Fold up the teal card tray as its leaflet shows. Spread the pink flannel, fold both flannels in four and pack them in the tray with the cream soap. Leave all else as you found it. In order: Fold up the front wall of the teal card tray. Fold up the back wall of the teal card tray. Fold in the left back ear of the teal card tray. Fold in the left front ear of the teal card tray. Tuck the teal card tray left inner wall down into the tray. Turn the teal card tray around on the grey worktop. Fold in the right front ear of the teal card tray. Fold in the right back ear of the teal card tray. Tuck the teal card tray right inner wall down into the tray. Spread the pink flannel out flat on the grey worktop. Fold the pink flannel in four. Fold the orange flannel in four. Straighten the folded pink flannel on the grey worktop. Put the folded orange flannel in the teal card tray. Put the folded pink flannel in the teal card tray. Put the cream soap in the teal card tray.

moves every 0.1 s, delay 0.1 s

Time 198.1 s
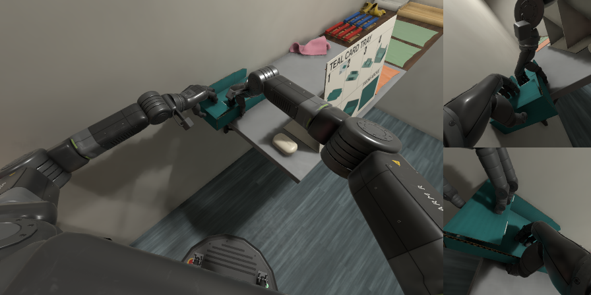C556 R512631387499600502451498587056t514508624i521577625m504581625r487577622l473580609e563573298 L485618374532587536441548436048t515485625i521421626m504422625r488421622l472419609e394592294 E514552

Lm500499501
L501500501499500501500
L501501501497500502500
L502502502495500504500t500499500i500501500m500501500r500501500l500501500
L502503502493500506500
L503503502492500508500t501497500i500502500r500502500l500502500
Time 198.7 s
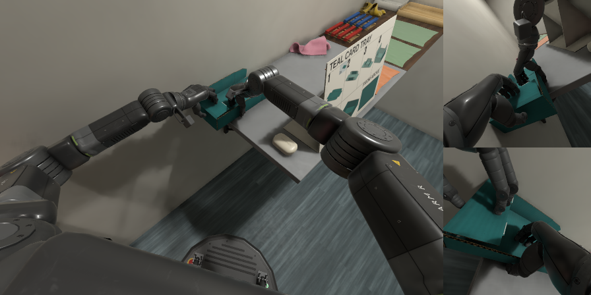C556 R512631387499600502451498587056t514508624i521577625m504581625r487577622l473580609e563573298 L486618374530590533439544434048t515485625i521422626m504422625r488422622l472420609e394591295 E514552

L502504502491500508500t501492499i500504499m500502500
L502504502491500508500t501485498i500508499m500504500r500502500l500502500
L502505501491500508500t502478495i500512498m500507499r500505500l500506500e509491514
L502505501492500508500t501482496i500509499r500506500
L501505501492500508500t501487498i500506499m500506499r500506500l500505500
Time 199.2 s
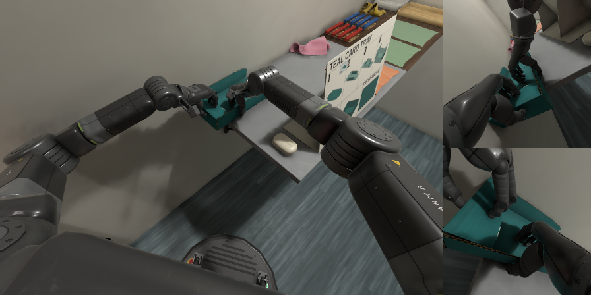C556 R512631387499600502452498587056t514508624i521577625m504581625r487577622l473580609e563573298 L485621374517597519435525429033t515476624i521430625m504426625r488426622l472425609e398588302 E514552

L501506501493500507500t501492499i500503500r500504500l500504500
L501506501494500505500
L500506500496500504500r500502500
L500506500t500491498i500504499m500505499l501502500
Li500505499l501503500
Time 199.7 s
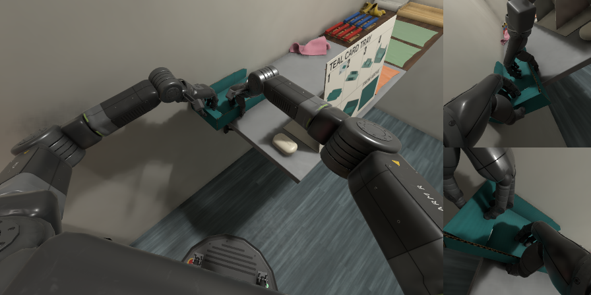C556 R512631387499600502451498587056t514508624i521577625m504581625r487577622l473580609e563573298 L485622374508599510433513427028t516473623i521431625m504428625r488431622l472430609e401585306 E514552

Lr500502500
Lm500503500
Lt500496500i500502500m500502500
Lt500498500i500501500
Lt500500501i500499500m500501500
